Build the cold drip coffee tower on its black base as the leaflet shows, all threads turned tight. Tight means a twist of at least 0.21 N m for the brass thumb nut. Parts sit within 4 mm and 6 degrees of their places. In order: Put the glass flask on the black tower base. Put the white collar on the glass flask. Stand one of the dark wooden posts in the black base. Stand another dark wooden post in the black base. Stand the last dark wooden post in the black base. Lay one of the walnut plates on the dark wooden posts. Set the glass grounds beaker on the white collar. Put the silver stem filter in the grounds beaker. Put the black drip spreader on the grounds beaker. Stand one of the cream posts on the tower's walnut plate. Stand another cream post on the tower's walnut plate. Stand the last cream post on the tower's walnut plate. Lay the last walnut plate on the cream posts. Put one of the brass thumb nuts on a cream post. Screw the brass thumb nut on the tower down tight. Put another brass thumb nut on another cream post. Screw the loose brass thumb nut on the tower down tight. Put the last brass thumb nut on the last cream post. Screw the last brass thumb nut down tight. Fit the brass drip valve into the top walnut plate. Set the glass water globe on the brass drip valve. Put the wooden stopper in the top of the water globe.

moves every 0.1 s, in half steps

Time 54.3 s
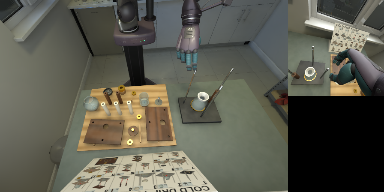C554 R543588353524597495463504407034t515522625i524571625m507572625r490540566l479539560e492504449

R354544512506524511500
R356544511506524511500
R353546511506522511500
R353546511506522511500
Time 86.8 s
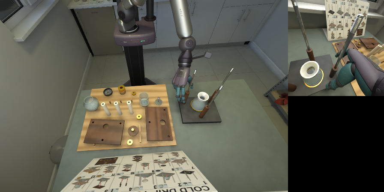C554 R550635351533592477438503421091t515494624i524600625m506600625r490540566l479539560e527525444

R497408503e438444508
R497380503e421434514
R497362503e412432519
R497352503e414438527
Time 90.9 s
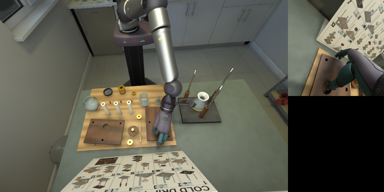C554 R514657308482598500478496402091t515494624i524600625m506600625r490540566l479539560e510552405

R497504503
hold
hold
hold
Rt500506500i500494500m500494500
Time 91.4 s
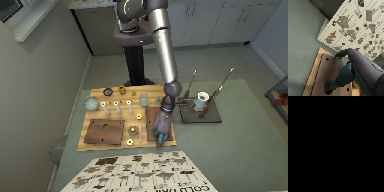C554 R514657309482598499478495402090t515494624i524599625m506600625r490540566l479539560e510552405

hold
Rt500505500i500495500m500494500
Rt500505500i500494500m500499500
Rt500501500i500494500
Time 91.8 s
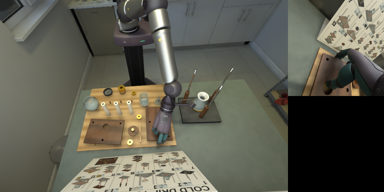C554 R514657309482598499478495402079t515500624i524592625m506595625r490540566l479539560e510552405

Ri500494500
Rt500509501i500497501m500495501r500500499l500500499
Rt501524500i499491501m500489500r500500497l500500497
Rt502537497i499485500m500483499l501500497
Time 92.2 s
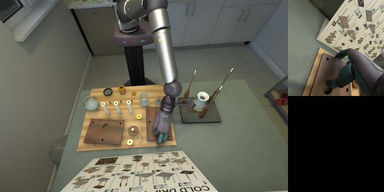C554 R514657308482598499478495402075t516502625i524590626m506594625r490540564l478539558e510552405

Rt502537496i499481499m500482498r500500497
R499488501m500481498r500500497l501501498
R499472501t501536496l501500498
R499452501r500500497l500500498
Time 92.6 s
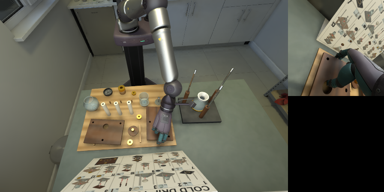C554 R514655308482598499478495402074t516502625i524589626m506593625r491540561l479540555e510551405

R499434501t501537495r500500497l500500498
R499430501
R499440501r500501497l500501498
R497458503
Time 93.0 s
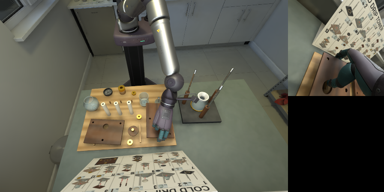C554 R514646308482598499478495402074t516503625i524590625m506593625r491540558l479540553e508545407

hold
Rr499501499l500501499
hold
hold
R499472501r500501499
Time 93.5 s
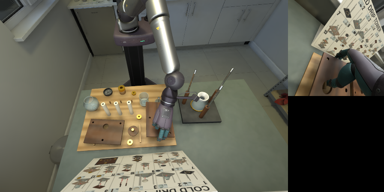C554 R514644308482598499478495402074t516503625i524590625m506593625r490542557l478542552e507544408

R500444503
R500404503
R501376504501498501500
R508358509503492500500
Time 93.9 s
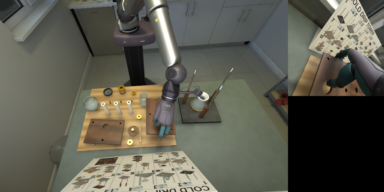C554 R514633308482598499479495402074t516503625i524590625m506593625r490542556l478542551e505537411

R517352511503486500500
R531354520503478497500e455432537
R544360527503470497500e455436539
R556374534504462499500e455444537
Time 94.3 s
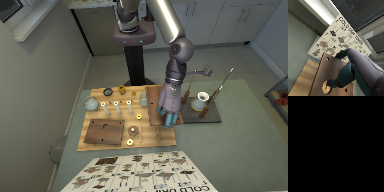C554 R518610311483598499488496401074t516503625i524590625m506593625r490542556l478542551e499526417

R566388538504454499500
R572408538504450499500
R573424540504450496500
R573440540504450496500
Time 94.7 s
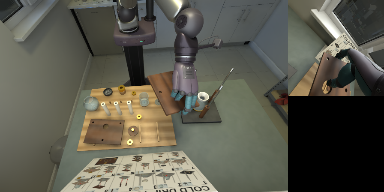C554 R530595316484599496514499401074t516503625i524590625m506593625r490542556l478542551e492519422

R573450540504450496500
R575460541506448497500
R575466541506448497500
R575472541506448497500
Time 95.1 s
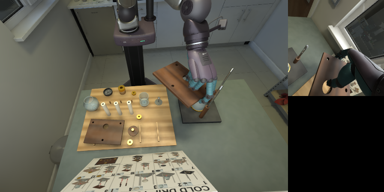C554 R542588322487599495541501409074t516503625i524590625m506593625r490542556l478542551e488517423

R573476540504450496500
R572482541504450496500
R573484540504450496500
R573484540506450497500
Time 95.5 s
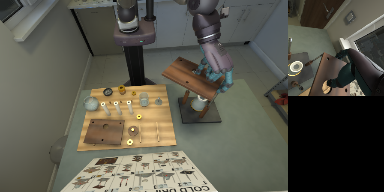C554 R554585328490599494564502423074t516503625i524590625m506593625r490542556l478542551e486519420

R573484540506450497500
R573482540503448497500t500537495r500501500l500500499
R573484543504448496500
R572484541504448496500
